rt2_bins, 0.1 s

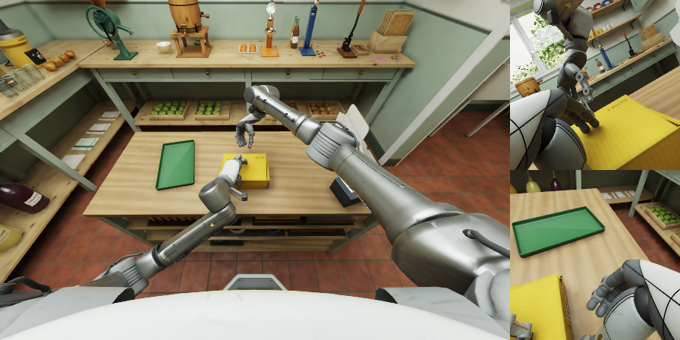R 709 47 921, -50 0 -87, 56 77 -32, 32, tips 14 25 134, 24 74 135, 6 74 136, -12 74 131. L 569 55 885, 43 -23 -87, -88 9 -46, 79, tips 11 -3 133, 26 -98 136, 6 -99 136, -11 -43 71. Base. Head 0 52. Camera 130 2 1474, 61 0 -79, 0 -100 0

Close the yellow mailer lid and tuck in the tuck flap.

0 129 121 135 128 128 128 180 128 129 128 128 128 128 128 128 128 128 128 128 128 128 127 130 135 129 61 128 128 128 128 128 128 128 128 128 128 128 128 128 128 128 128 128
